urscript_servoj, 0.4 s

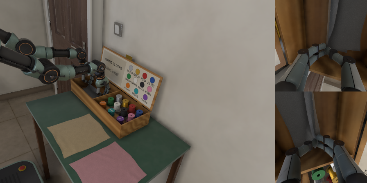R joints 45 -12 40 -9 -68 9, 696 -105 68, 30 5 -95, 95 -1 30, 0, tips 0 -19 143, 12 -4 144, -12 -5 144. L joints 47 -12 37 -8 -67 9, 698 99 68, 30 -5 -95, -95 1 -30, 0, tips 0 17 144, 12 4 144, -12 4 145. Torso joints 776. Base. Camera 83 -994 736, 63 60 -50, 74 -66 13
servoj([0.7879, -0.2110, 0.6992, -0.1497, -1.1837, 0.1616]) # right
rq_move(255) # right
set_thumb([0.000, -0.019, 0.143]) # right
set_index([0.012, -0.004, 0.144]) # right
set_middle([-0.012, -0.005, 0.144]) # right
servoj([0.8146, -0.2158, 0.6525, -0.1467, -1.1704, 0.1578]) # left
rq_move(255) # left
set_thumb([0.000, 0.017, 0.144]) # left
set_index([0.012, 0.004, 0.144]) # left
set_middle([-0.012, 0.004, 0.145]) # left
set_torso([0.776])
set_base([0.000, 0.000, 0.0000])

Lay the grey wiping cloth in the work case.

servoj([0.7921, -0.2107, 0.6323, -0.1737, -1.0624, 0.1762]) # right
set_thumb([0.000, -0.009, 0.140]) # right
set_index([0.012, -0.012, 0.140]) # right
set_middle([-0.012, -0.011, 0.140]) # right
servoj([0.8081, -0.2157, 0.6016, -0.1725, -1.0484, 0.1715]) # left
set_thumb([0.000, 0.006, 0.140]) # left
set_index([0.012, 0.011, 0.140]) # left
set_middle([-0.012, 0.012, 0.141]) # left
